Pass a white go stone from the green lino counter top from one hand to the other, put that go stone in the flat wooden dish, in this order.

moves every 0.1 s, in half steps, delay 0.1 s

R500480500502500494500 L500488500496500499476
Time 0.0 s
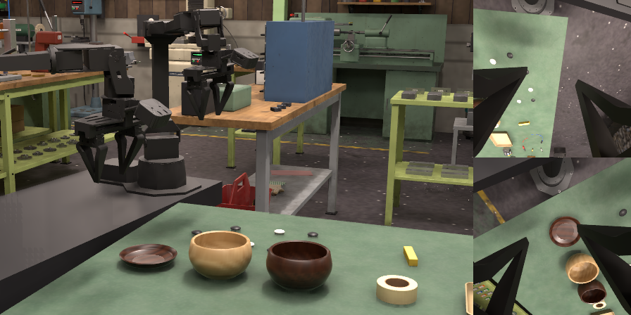C512 R448573541499600499546501589066 L488557619500600501546499589066

L511498487
L529514469
L554532444496500500500
L574548426
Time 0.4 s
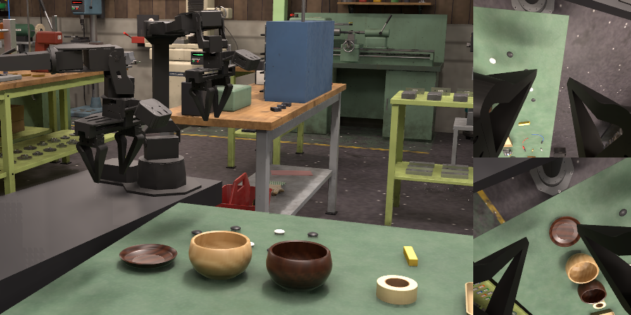C512 R448573541499600499546501589066 L491559616499600501547499588042

L587558416496500500500
L594564412496500500500
L594568412494502500500
L593572412
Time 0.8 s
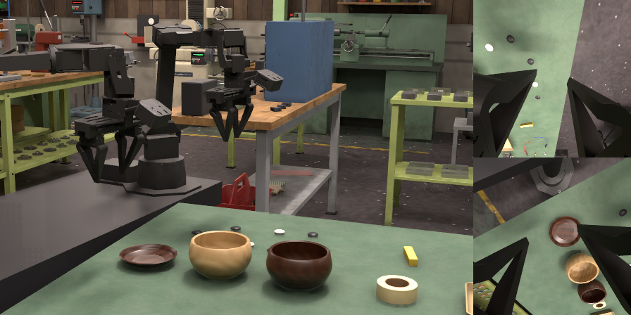C512 R448573541499600499546501589066 L502568605498600501547500588042

L589576415494502500500
L586580418493502502500
L582586422
L578592427
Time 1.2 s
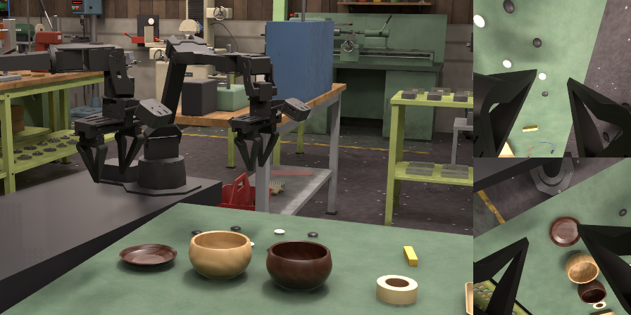C512 R448573541499600499546501589066 L516583592497600499548502588042

L567588438494500500500
L553578452494502500500
L539558466
L526536478
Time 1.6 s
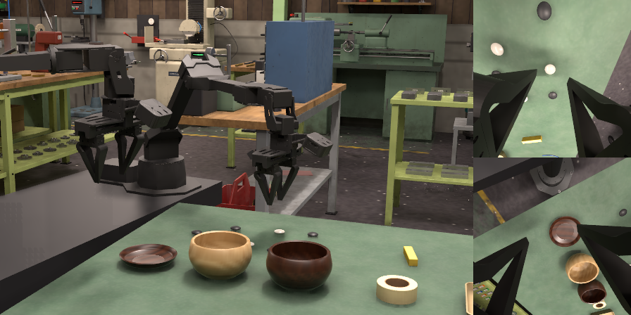C512 R448573541499600499546501589066 L524598584496600499549503587042

L517516485
hold
L510492491494500498500
hold
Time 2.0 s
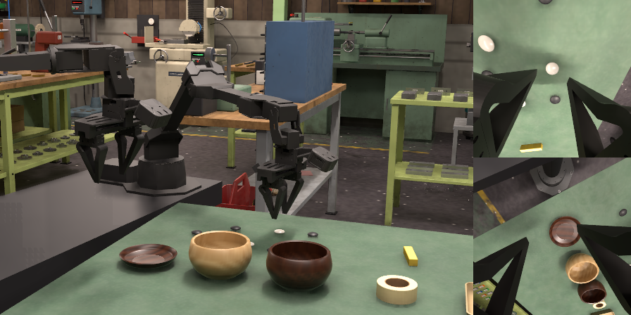C512 R448573541499600499546501589066 L526602583496600499549503587042

hold
hold
L505488493
L506508496496500499500
L504530500498498499500
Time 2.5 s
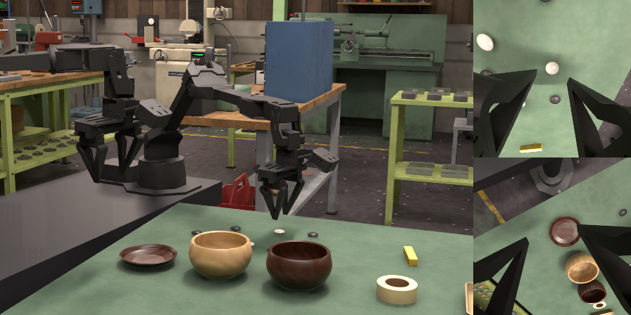C512 R448573541499600499546501589066 L526602583496600498549504587042

L504544501499498502500
L501544503
L502530501
L502516501
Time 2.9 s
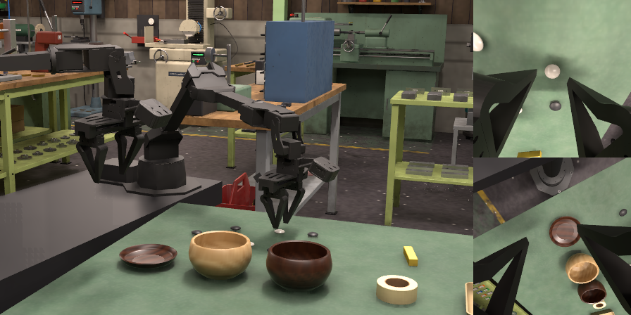C512 R448573541499600499546501589066 L526609583495600498548504588042

hold
L503500499
hold
hold
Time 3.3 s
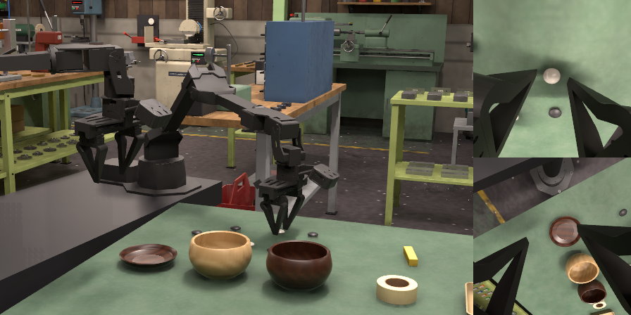C512 R448573541499600499546501589066 L526611583495600498548504588042

L503494499498500499460
L503494499498500499460
L503494499498500499470
hold
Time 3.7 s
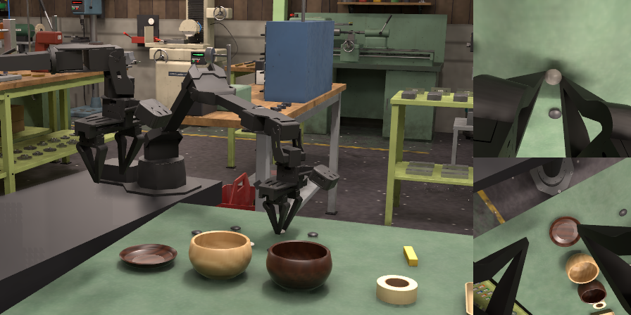C512 R448573541499600499546501589066 L526611583495600499548504588021

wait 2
R515486506512504496476 L501452498493502497500
R532490512522508494500 L497414497483504495500
R548492519535512492500 L494384493469508497500
R562492522542516491500 L490360487452510496500
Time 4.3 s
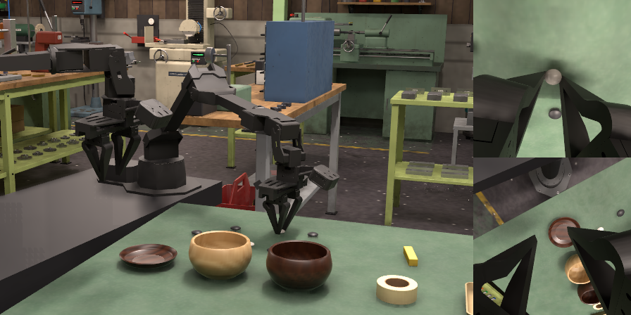C512 R449573542499600503547498588042 L526611584494600498548504587021

R566488524547518490500 L489354483441512496500
R566486524549518491500 L485360483438514495500
R561490524549518491500 L478370485439514498500
R557492524548518493500 L471374486439512498500
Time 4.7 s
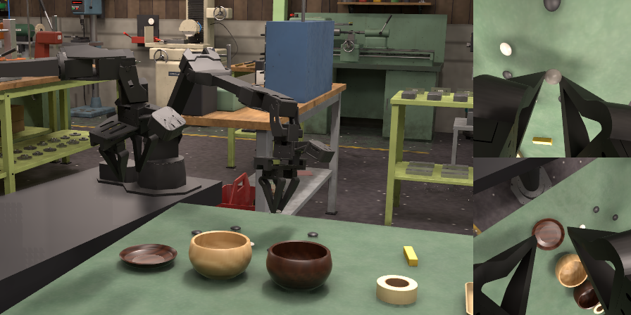C512 R457574545503597524555478581042 L523598582491597477554524581021

R554492526549520491500 L466380489439512498500
R553492525550520494500 L461384491439512498500
R548492525550520494500 L458386492439512498500
R546492525550520494500 L455390493440512500500
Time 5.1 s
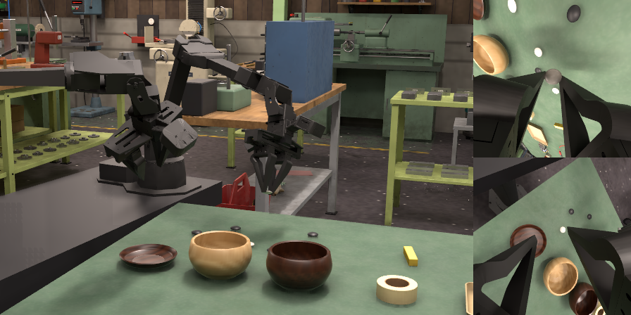C512 R466573550510586550561455565042 L517586580486585450560548564021

R543492523548520493500 L455394493440512500500
R541492522548520493500 L454398493442512501500
R539490522548520493500 L454404493442512501500
R538490523549518496500 L451408494442512501500
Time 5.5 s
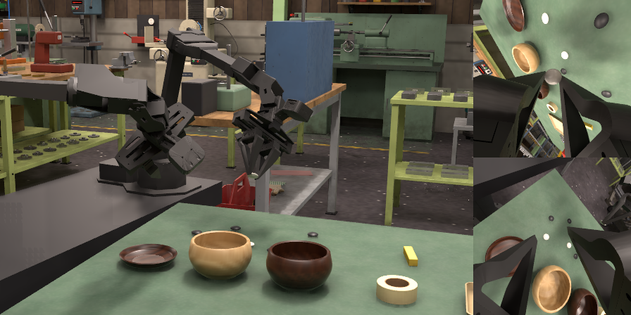C512 R472573553518571568565439546042 L510577578479568430563565543021

R534488522549518496500 L451412494441514503500
R532488523549518496500 L449416493441514503500
R528488522549520496500 L450426491442514505500
R525488523549520496500 L451438489444514506500
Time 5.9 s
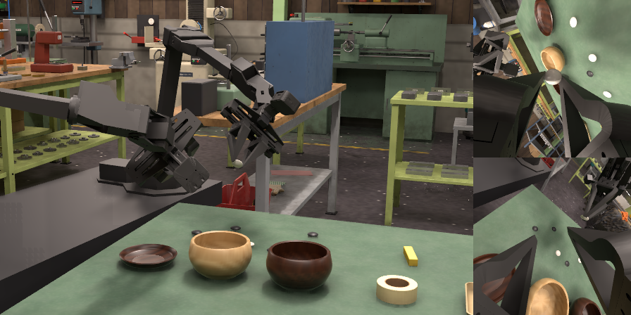C512 R477572557526551582566429524042 L503570576470546416564575519021

R523488524549518496500 L453448488446514507500
R520486527551518496500 L458458488445514509500
R517482528551516496500 L463468485447514509500
R514482529551516496500 L470478484449514510500
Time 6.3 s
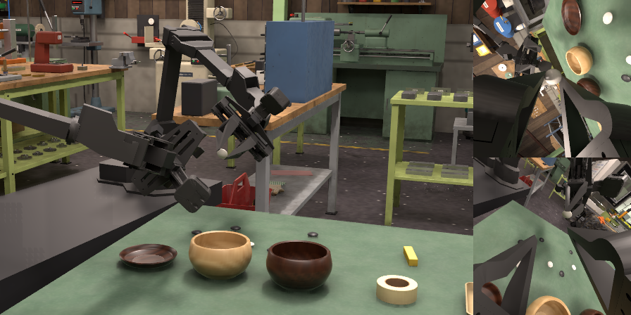C512 R481571561535528589565424499042 L496564575462520410562578491021

R511482526545514496500 L479478483454512508500
R509482521537512497500 L487476484459510506500
R508482518527508498500 L492478488471506504500
R509480514 L495480490480504501500
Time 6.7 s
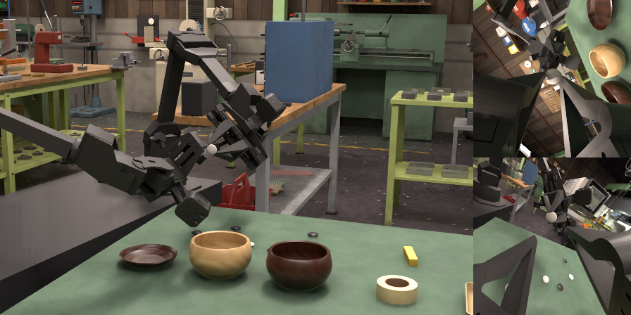C512 R483570565542508590562425477042 L493563572456498410558576470021

R506482511 L498478493
hold
hold
hold
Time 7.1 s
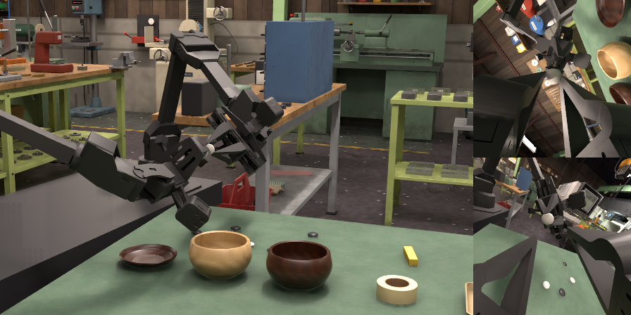C512 R483570566543505590563427474042 L493562572455494411557575466021

R507478520
R511478537
R517478556502502494500
R518478563
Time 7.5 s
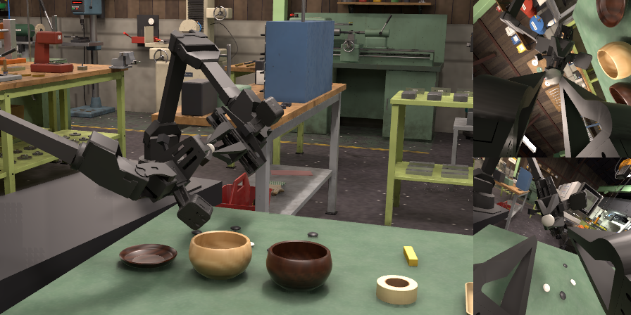C512 R485570569543505590563427474042 L493562572455494411557575466021

R518476559
R516476547
R511476532
R507478520
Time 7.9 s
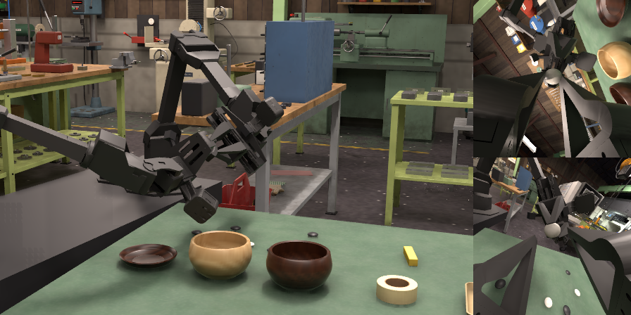C512 R487570577544504590562426473042 L493562572455494411557575466021

hold
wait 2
R505476504
hold
hold
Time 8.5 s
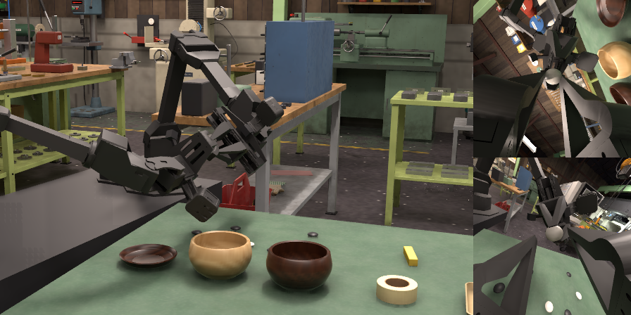C512 R487570578544504590562426473042 L493562572455494411557575466021

R503454497503500493500
R502432490504500489500
R502428490
R502428490503502486500
hold
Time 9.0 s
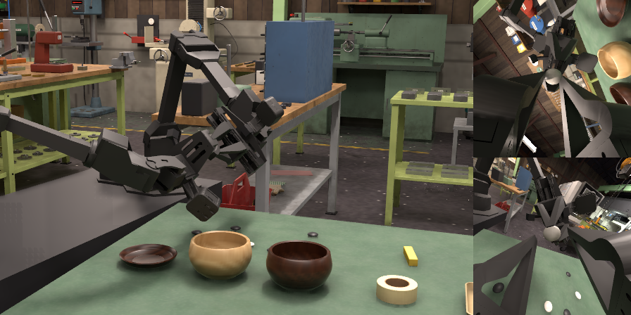C512 R488569577544505590562427473042 L493562572455494411557575466021

hold
R500428496505500487460
R498428495505500487460
R498428495505500487470
hold
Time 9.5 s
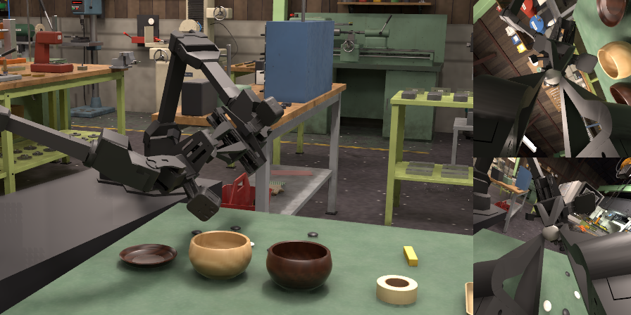C512 R488569577544505590562426474021 L493562572455494411557575466021

hold
hold
R497430497 L500484496496500499530
hold
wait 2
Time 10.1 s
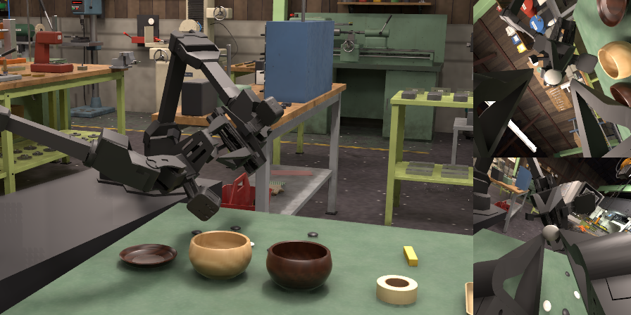C512 R488569577544505590562426474021 L493562572455494411557575466051

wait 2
R491438486498502493500 L509474521495500496500
R485446473491502496500 L517466543493500495500
R478450457480502503500 L530464572492500493500
R474450447469504507500 L536460589
R472450440462506509500 L534456588
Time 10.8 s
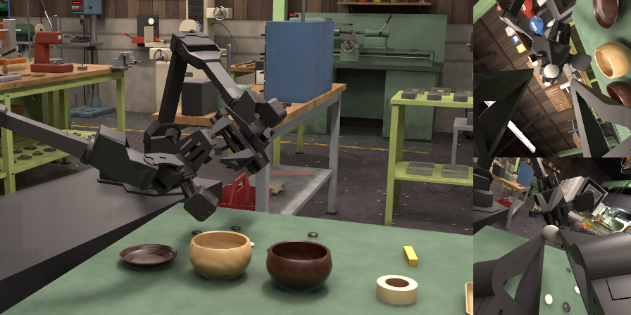C512 R486571574543513589566428479021 L496563577455494411557575466051

R471452437458506507500 L529460580
R469454436457504507500 L520462564
R468458438457504507500 L512464547
R471456442457504507500 L505464532
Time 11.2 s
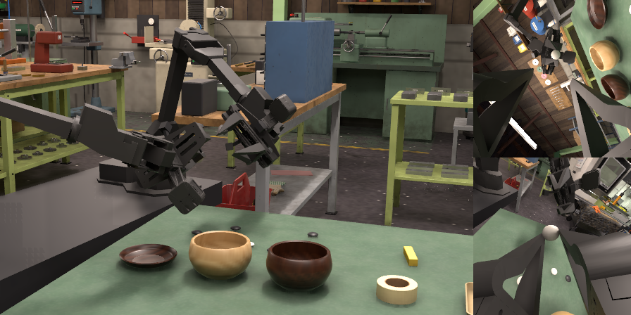C512 R483572567542535584572432492021 L501562587455494411558574466051

R472456446457504505500
R470458450457502505500
R471456454458502503500
R469458458457502505500
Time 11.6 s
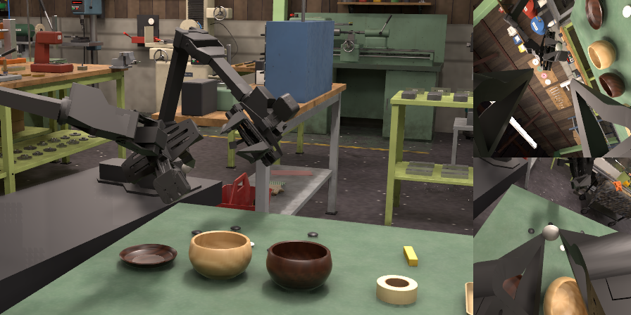C512 R478576557538561570581441508021 L502562590455494411558574466051

R468464460457500505500
R470474461458500507500
R472484461458500509500
R476498463457500511500
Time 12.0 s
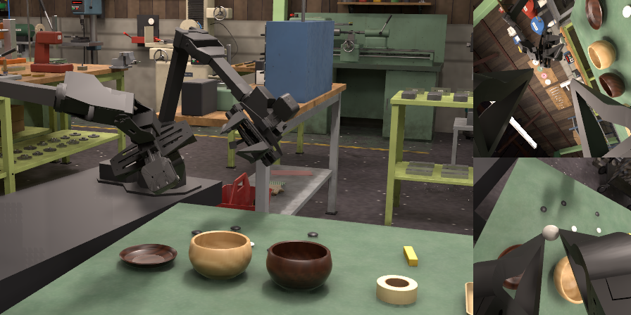C512 R473579552532577555586452518021 L502562590455494411558574466051

R477512465456500515500
R479522470457500517500
R480534473456500519500
R482540476456500519500
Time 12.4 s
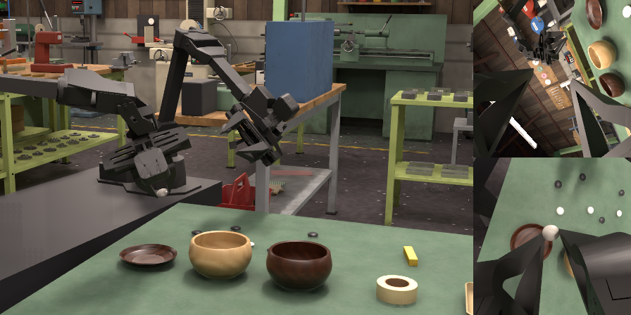C512 R469583545523591535590466528021 L502562590455494411558574466051

R485540479457500517500
R488542482457502517500
R491542486457502516500
R495536490463500513500
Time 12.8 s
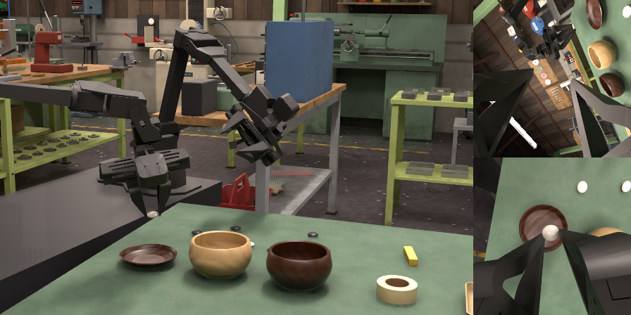C512 R466592541512599512593485533021 L502562590455494411558574466051

R498528495472500511500
R499520497
R500514500493500502500
R502504501
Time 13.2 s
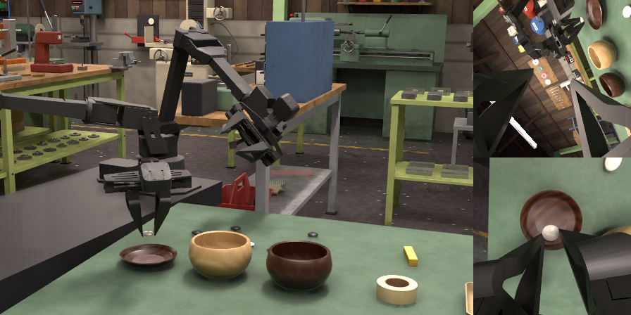C512 R464599539503600494594499534021 L502562590455494411558574466051

hold
hold
hold
R499520502
R499540504500498500500
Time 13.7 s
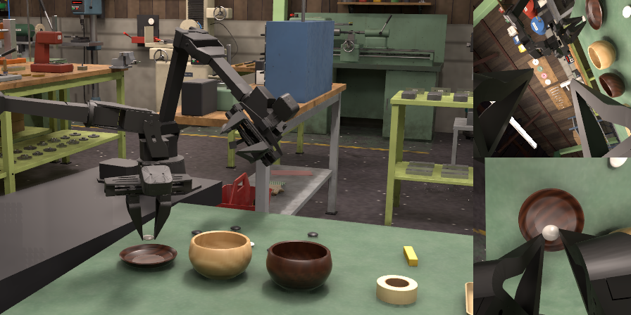C512 R464600539504600494594499534021 L502562590455494411558574466051

R499552504
R499550504
R501534503
R501520503
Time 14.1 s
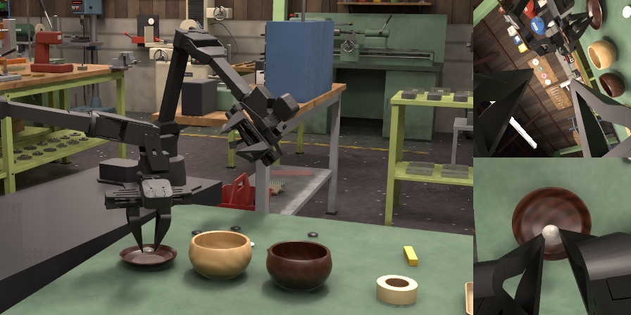C512 R464608540503600494594500535021 L502562590455494411558574466051

hold
hold
hold
R499498502501500498516
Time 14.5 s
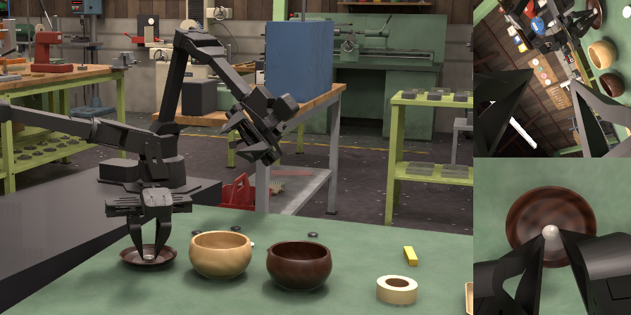C512 R464610540503600494594499535021 L502562590455494411558574466051

hold
hold
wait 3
R502448505502500494500
R502400507504500491500
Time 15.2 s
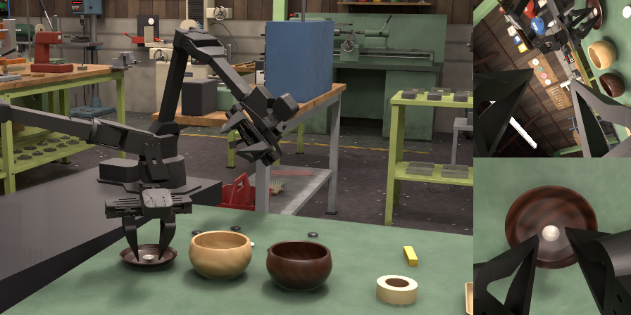C512 R464610540503600494594499535036 L502562590455494411558574466051

R496352505
R490312503505502487500
R480310496
R469336490504502489500
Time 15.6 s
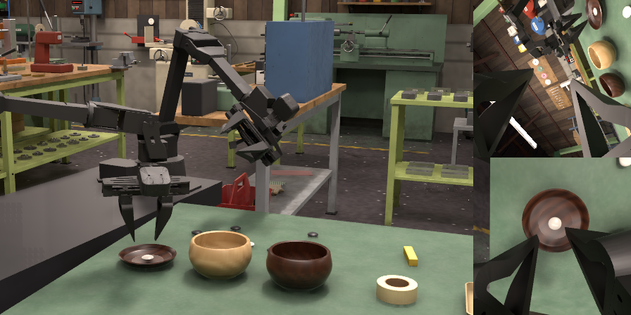C512 R462595539502600493594501534037 L502562590455494411558574466051

R473378492
R484410496
R494434500
hold
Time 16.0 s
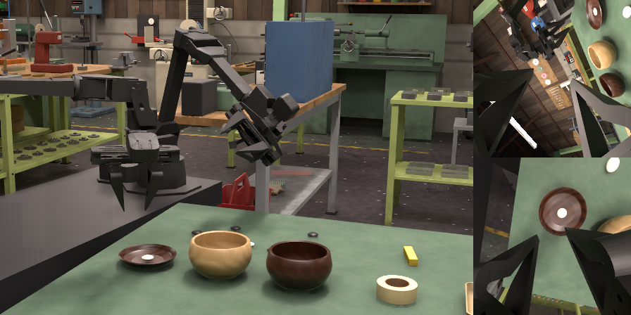C512 R458586538502600493594501533037 L502562590455494411558574466051

hold
hold
hold
hold
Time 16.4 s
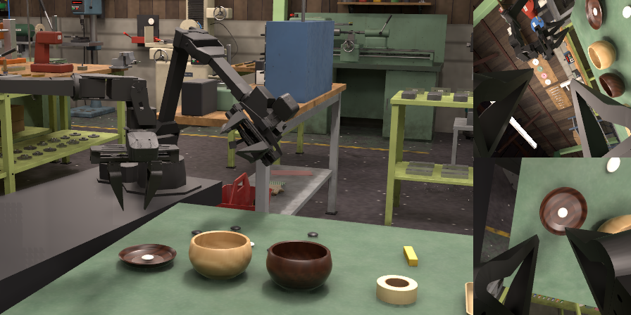C512 R458586538501600493594501533037 L502562590455494411558574466051

hold
hold
hold
hold
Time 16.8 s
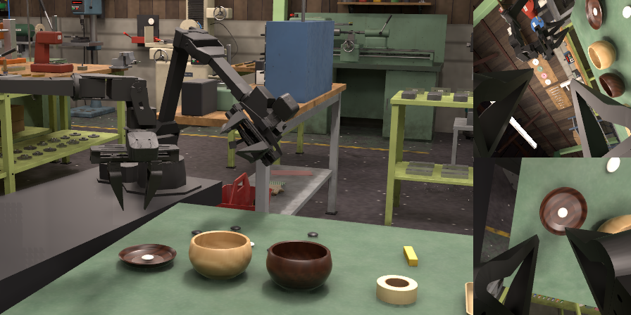C512 R458586538501600493594501533037 L502562590455494411558574466051

done
